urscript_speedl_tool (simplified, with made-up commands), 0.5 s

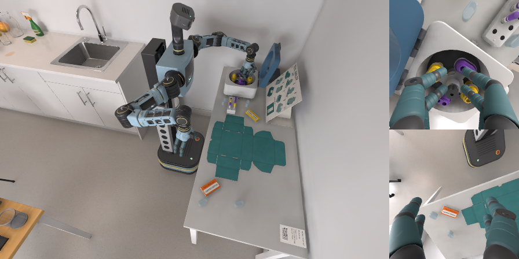R -52 823 545, 0 100 0, 56 0 83, 112, tips 19 -66 131, 19 66 131, -19 66 131, -19 -66 131. L 406 923 1262, 2 100 1, -94 2 -33, 25, tips 19 21 131, 19 -21 131, -19 -20 131, -19 21 131. Base. Camera 1094, -1 79 61, 100 1 0

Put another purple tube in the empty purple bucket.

right: speedl(in_tool([0.000, -0.001, 0.000, 0.00, 0.00, 0.00]), a=5)
right: rq_move(0)
right: set_thumb([0.000, 0.000, 0.000])
right: set_index([0.000, 0.000, 0.000])
right: set_middle([0.000, 0.000, 0.000])
right: set_ring([0.000, 0.000, 0.000])
left: speedl(in_tool([0.135, 0.175, 0.060, -0.02, 0.00, 0.00]), a=5)
left: rq_move(197)
left: set_thumb([0.000, 0.000, 0.000])
left: set_index([0.000, 0.000, 0.000])
left: set_middle([0.000, 0.000, 0.000])
left: set_ring([0.000, 0.000, 0.000])
set_base([0.000, 0.000, 0.000])
